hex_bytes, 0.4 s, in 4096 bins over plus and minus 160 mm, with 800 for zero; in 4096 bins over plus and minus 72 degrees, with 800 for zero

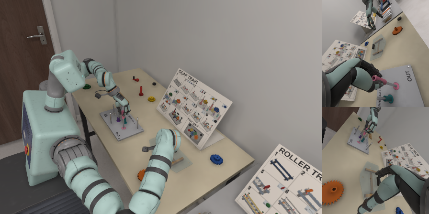R 48 680 599, 0 100 0, 2 0 100, 81, tips 13 -10 103, 18 89 104, 3 90 105. L -155 687 869, -1 100 4, -94 -3 34, 7, tips 13 -29 104, 20 -47 105, 5 -49 105. Base. Camera 807, 4 59 81, 100 -7 0

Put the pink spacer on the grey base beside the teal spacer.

800800800800800800000800800800800800800800800800805803898800800800FFF800800800800800800800800800800800800
